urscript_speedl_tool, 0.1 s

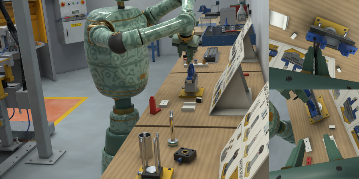R 205 352 1687, 5 79 61, 91 21 -35, 42. L 241 407 1850, 2 100 -1, 15 1 99, 4. Base. Camera 610, -2 28 96, 100 9 0

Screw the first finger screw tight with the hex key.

speedl(in_tool([0.000, 0.000, 0.000, 0.00, 0.00, 0.00]), a=5) # right
rq_move(158) # right
speedl(in_tool([0.001, 0.003, 0.036, 0.00, 0.00, 0.00]), a=5) # left
rq_move(255) # left
set_base([0.000, 0.000, 0.00])
